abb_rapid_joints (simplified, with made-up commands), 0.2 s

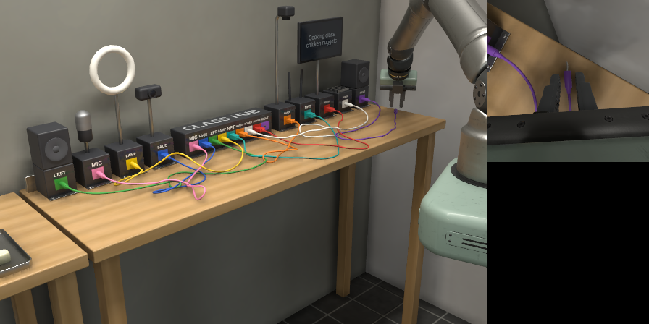R joints 55 60 -3 64 -11 29 26, 434 -657 36, 13 -45 -88, -96 -29 0, 20. Torso joints 501. Camera -73 1084 497, 50 -79 -35, -85 -53 -3
MoveAbsJ [55.3,60.2,-3.0,64.5,-11.0,29.1,25.6], v10, fine, tool0;
g_MoveTo 19.6;
Set_torso [501.3];

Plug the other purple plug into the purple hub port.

MoveAbsJ [54.9,61.5,-3.5,64.4,-10.8,28.0,26.3], v80, fine, tool0;
